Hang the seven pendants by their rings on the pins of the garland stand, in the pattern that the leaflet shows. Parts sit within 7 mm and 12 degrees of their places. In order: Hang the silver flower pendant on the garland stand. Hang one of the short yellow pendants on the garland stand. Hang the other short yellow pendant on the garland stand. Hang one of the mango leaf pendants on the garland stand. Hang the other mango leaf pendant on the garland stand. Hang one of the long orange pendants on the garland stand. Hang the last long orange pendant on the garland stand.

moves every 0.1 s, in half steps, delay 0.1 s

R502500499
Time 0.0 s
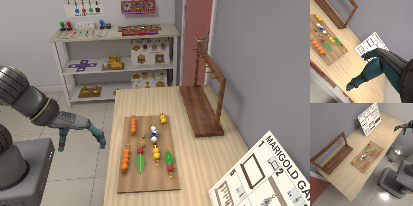C533 R451600361500600500599500517080t513490603i518589604m503590605e360559394

R502496499
R502484499e500484500
R502468499e500466500
R502450499e500452500
R502438499e500448500
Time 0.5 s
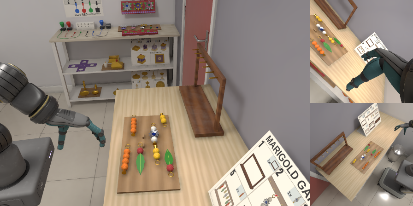C533 R452597361500600500599500517080t513490603i518589604m503590605e360557394

R501438502e500448500
R501444502e500448500
R501446502e500448500
R502450499e500448500
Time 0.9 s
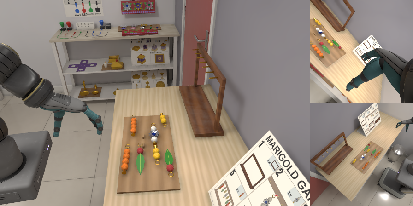C533 R451587361500600500599500517080t513490603i518589604m503590605e360548394

R502448499e500448500
R502450499e500448500
R502450499e500448500
R502460499e500448500
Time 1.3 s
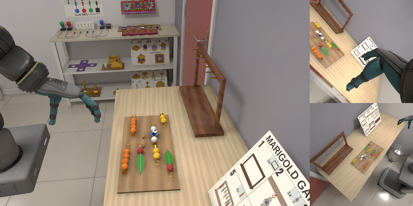C533 R451578361500600500599500517080t513490603i518589604m503590605e360539394

R502474499e500462500
hold
hold
hold
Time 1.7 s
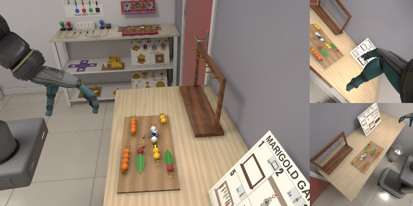C533 R451572361500600500599500517080t513490603i518589604m503590605e360532394

B500501500
B503506499
B507516497
R504500505 B512528495
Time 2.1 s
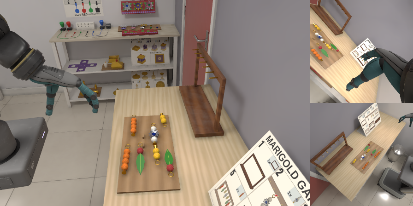C533 R452572361500600500599500517080t513490603i518589604m503590605e360532395

B517538493
B521546492
B524553490
B526559489
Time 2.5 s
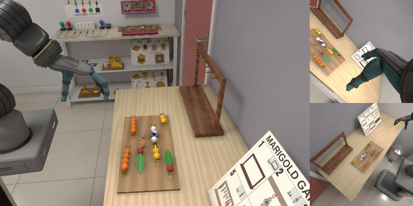C533 R456572377500600500599500515080t513490603i518589604m503590605e364532410

B527562489
B528562489
B527560489
B526557489
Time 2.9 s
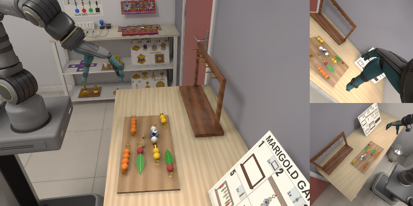C533 R462572401500600500599500511080t513490603i518589604m503590605e372532436

B523551490
B519543492
B515534494
B510524496
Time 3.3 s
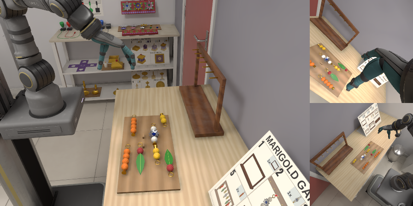C533 R468572420500600500600500509080t513490603i518589604m503590605e379532458

B505513498
hold
hold
hold
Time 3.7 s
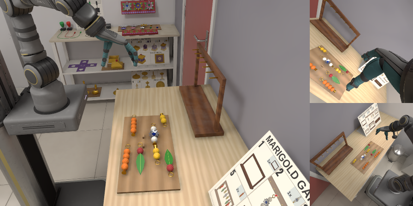C533 R470572424500600500600500508080t513490603i518589604m503590605e381532465

hold
hold
hold
R503502500
R508508504t500506501i500494501m500494500
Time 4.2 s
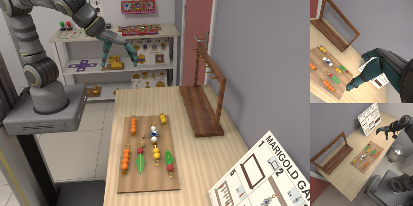C533 R470572424500600500600500508080t513490603i518589604m503590605e381532465

R518518509500500503500t500511501i500489501m500488500
R531540519498502507500t500511501i500488501m500488500
R543566527497504513500t500512500i500489500m500488500
R550596539495506517500t500511500i500489500m500488500
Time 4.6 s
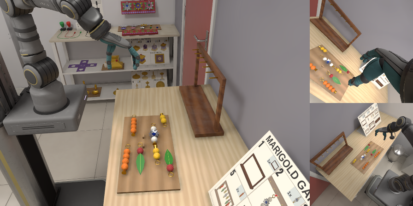C533 R473577426498600499600503507065t513500605i518577606m503578605e382532464

R552618548495506519500t500511500i500490500m500489500
R548632554495506519500t500511500i500494500m500496500
R545638556495504517500t500501500i500499500m500499500
R539640558498504510500t500503500i500497500m500498500
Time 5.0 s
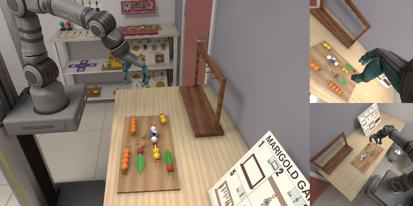C533 R481597434486599497599514504041t513513605i518567606m503568605e390532462

R536640561t501516497i500487498m500492499
R533638563500502497500t500501500i500499500m500498500
R532636562499502493500t500497500
R529634561501500489500
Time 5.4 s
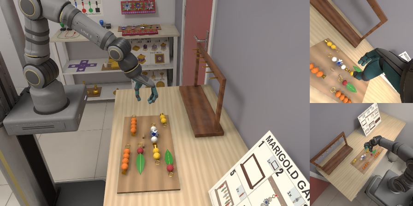C533 R487621445483599497599517502030t513519604i518561605m503564605e401534460

R528630560503498485500
R526626554503498482500
R522620546502498480500
R516604536503498482500
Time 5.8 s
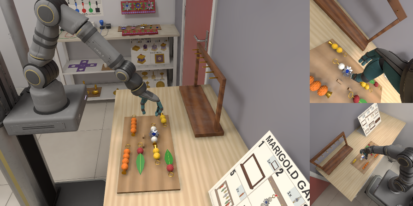C533 R492644455491600498600509503039t513513604i518566606m503566605e413539458

R511586527503498485500
R507562515
R505542506502500493500
R501522502
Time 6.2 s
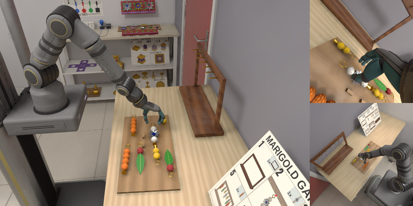C533 R494659460499600499600501504040t513513604i518566606m503566605e424546451

hold
R500502500
hold
hold
R500510500
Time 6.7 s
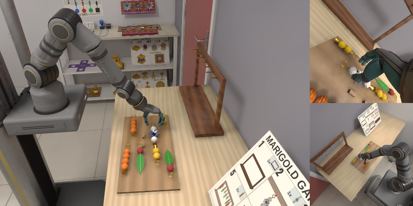C533 R494661460500600500600500504040t513513604i518566606m503566605e425549448

R499522498498500501500
R499534498
R500538497
R500534500
